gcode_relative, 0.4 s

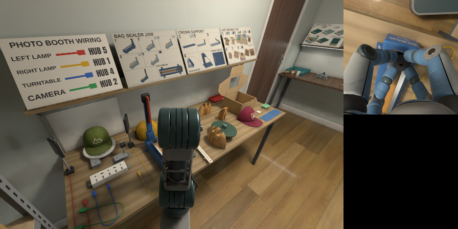R 290 -321 106, 0 0 -100, 73 68 0, 22, tips 0 -20 157, 21 0 157, 0 21 157, -20 0 157. Base. Head -52 33. Camera -6 92 750, 51 -66 -55, -79 -61 0

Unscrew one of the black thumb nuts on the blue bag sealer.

G91 G1 X0.1 Y-0.3 Z0.1 A-0.5 B0.0 C48.9 S7.2
